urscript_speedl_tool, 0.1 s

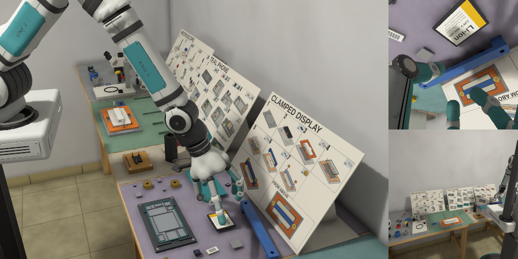R 79 637 853, 45 89 -10, 88 -42 23, 44, tips 0 -30 147, 112 -36 129, 17 24 147, -18 24 146, -113 -37 129. Base. Camera 747, 0 46 89, 100 1 0

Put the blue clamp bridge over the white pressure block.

speedl(in_tool([-0.036, 0.071, 0.095, 0.53, 0.27, 0.00]), a=5)
rq_move(185)
set_thumb([0.000, 0.000, 0.000])
set_index([0.000, 0.000, 0.000])
set_middle([0.000, 0.000, 0.000])
set_ring([0.000, 0.000, 0.000])
set_little([0.000, 0.000, 0.000])
set_base([0.000, 0.000, 0.00])
